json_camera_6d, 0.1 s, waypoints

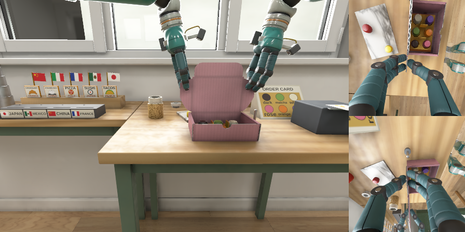R 223 -90 468, -25 93 27, -1 28 -96, 0, tips 0 -8 146, 12 8 148, -12 8 147. L 32 -92 466, 25 93 29, 1 29 -96, 0, tips 0 8 146, 12 -8 147, -12 -8 147. Base. Head 8 16. Camera 174, 0 -96 -28
{"right": {"position": [0.223, -0.090, 0.468], "rotation": [0.967, 0.247, 0.063, -0.009, 0.279, -0.960], "gripper": 0.000, "thumb": [0.000, -0.008, 0.146], "index": [0.012, 0.008, 0.148], "middle": [-0.012, 0.008, 0.147]}, "left": {"position": [0.032, -0.092, 0.466], "rotation": [0.969, -0.241, -0.062, 0.011, 0.292, -0.956], "gripper": 0.000, "thumb": [0.000, 0.008, 0.146], "index": [0.012, -0.008, 0.147], "middle": [-0.012, -0.008, 0.147]}, "base": [0.000, 0.000, 0.000], "head": [0.136, 0.288]}

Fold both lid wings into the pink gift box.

{"right": {"position": [0.223, -0.089, 0.464], "rotation": [0.959, 0.275, -0.064, -0.143, 0.277, -0.950], "gripper": 0.000, "thumb": [0.000, 0.001, 0.143], "index": [0.012, 0.000, 0.145], "middle": [-0.012, 0.005, 0.145]}, "left": {"position": [0.032, -0.091, 0.464], "rotation": [0.960, -0.273, 0.063, 0.144, 0.289, -0.947], "gripper": 0.000, "thumb": [0.000, 0.002, 0.142], "index": [0.012, -0.004, 0.144], "middle": [-0.012, -0.004, 0.144]}, "base": [0.000, 0.000, 0.000], "head": [0.121, 0.289]}
